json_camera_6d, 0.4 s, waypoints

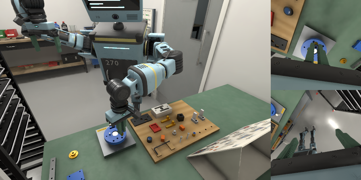R -428 -200 692, 0 85 53, -98 -10 16, 110. L -61 178 626, 1 85 53, -75 35 -56, 11. Base. Camera 603, 0 -85 -53
{"right": {"position": [-0.428, -0.200, 0.692], "rotation": [-0.192, 0.518, -0.834, -0.981, -0.098, 0.165], "gripper": 0.110}, "left": {"position": [-0.061, 0.178, 0.626], "rotation": [0.659, 0.393, -0.641, -0.752, 0.353, -0.557], "gripper": 0.011}, "base": [0.000, 0.000, 0.000]}

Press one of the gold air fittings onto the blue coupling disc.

{"right": {"position": [-0.427, -0.201, 0.692], "rotation": [-0.192, 0.517, -0.834, -0.981, -0.097, 0.165], "gripper": 0.110}, "left": {"position": [-0.101, 0.196, 0.628], "rotation": [0.653, 0.389, -0.650, -0.757, 0.342, -0.556], "gripper": 0.000}, "base": [0.000, 0.000, 0.000]}
